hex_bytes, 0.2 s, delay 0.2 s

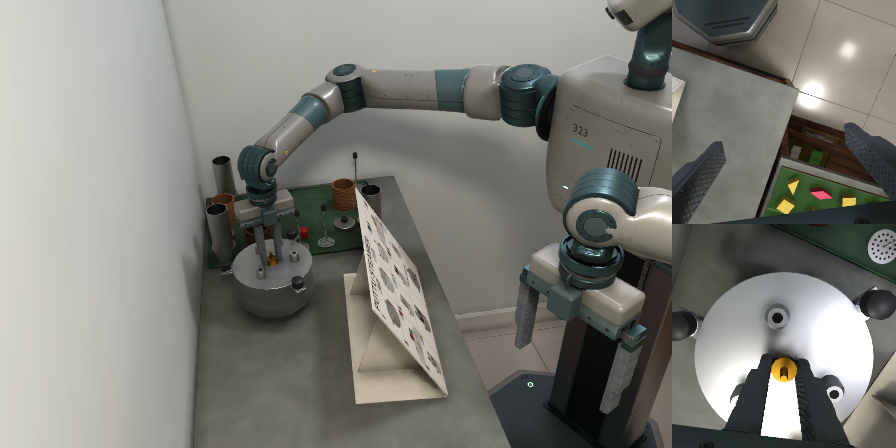R -205 919 1172, 0 100 0, 92 0 39, 25. L 270 652 565, 0 100 0, 58 0 -82, 128. Base. Camera 1050, -3 58 82, 100 5 0

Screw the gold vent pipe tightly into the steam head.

80180080080A7EA81EFF3800800800800800800000800800800
